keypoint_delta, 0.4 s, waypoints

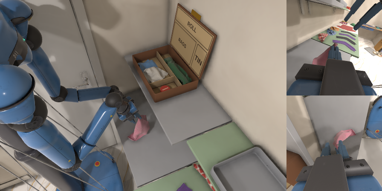R -85 872 595, 37 91 18, -82 41 -40, 30. L -96 952 674, 65 15 -75, -76 0 -65, 2. Base. Camera 1196, -4 75 65, 100 5 0

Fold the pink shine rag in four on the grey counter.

R500497499 L499500501496499497503499503 B500500500
